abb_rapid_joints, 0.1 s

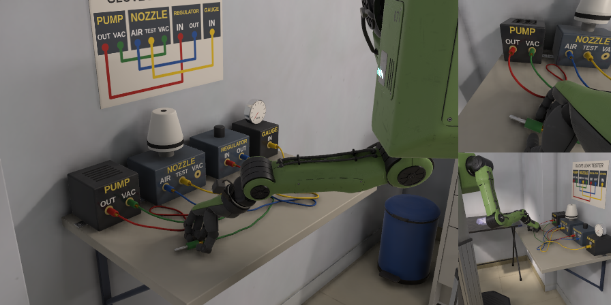R joints -18 22 108 -53 79, 415 -290 -2, 32 33 -89, 58 -81 -9, 14, tips 17 26 107, 17 68 107, 6 44 74, -10 40 66. Torso joints 856. Base. Camera 280 576 570, 6 -93 -37, -100 -6 -1
MoveAbsJ [-18.3,22.5,107.6,-52.9,79.0], vmax, fine, tool0;
g_MoveTo 14.2;
Set_thumb [16.8,26.4,106.6];
Set_index [17.2,67.5,107.1];
Set_middle [6.4,43.7,73.7];
Set_ring [-10.0,40.4,65.9];
Set_torso [855.6];
Set_base [0.0,0.0,0.0];

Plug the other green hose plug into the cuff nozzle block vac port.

MoveAbsJ [-18.2,22.3,107.2,-52.8,78.9], vmax, fine, tool0;
g_MoveTo 14.8;
Set_thumb [16.8,26.5,106.6];
Set_index [17.1,68.4,107.5];
Set_middle [6.3,43.6,73.2];
Set_ring [-10.0,40.4,66.0];
Set_base [0.1,0.0,0.0];
